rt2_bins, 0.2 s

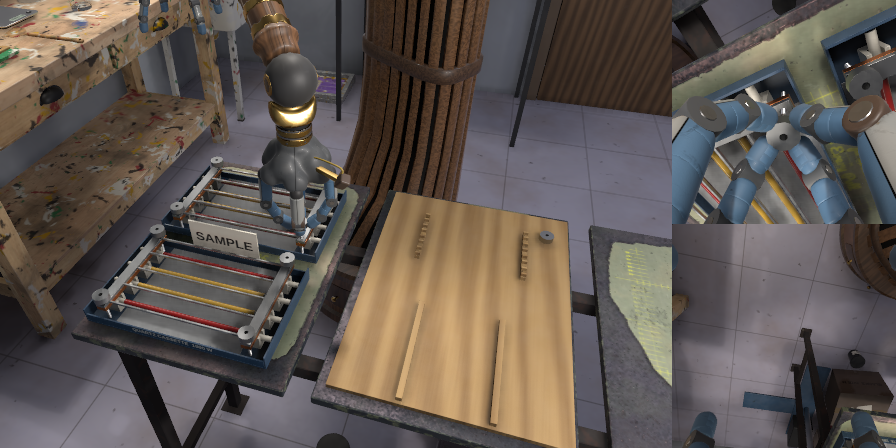R 462 -353 236, 0 0 -100, 0 100 0, 195, tips 0 -110 179, 109 0 179, 0 109 179, -109 0 179. L 628 399 93, 0 0 -100, 60 80 0, 20, tips 0 20 179, 20 0 178, 0 -20 179, -19 0 178. Camera 1049 1027 730, -48 -59 -65, -77 63 -1

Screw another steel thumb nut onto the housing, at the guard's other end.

0 128 128 128 128 128 128 0 128 128 128 128 128 128 128 128 128 128 128 128 128 128 126 128 128 141 248 128 128 128 128 128 128 128 128 128 128 128 128
